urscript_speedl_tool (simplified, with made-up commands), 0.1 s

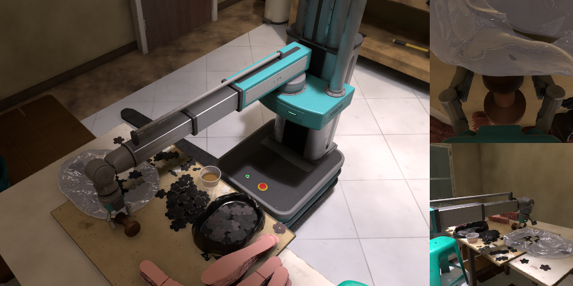R -299 1011 692, 19 96 -18, 70 0 71, 55. Camera 1026, 0 70 72, 100 0 0

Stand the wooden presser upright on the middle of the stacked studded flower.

speedl(in_tool([0.000, 0.000, 0.000, 0.00, 0.00, 0.00]), a=5)
rq_move(154)
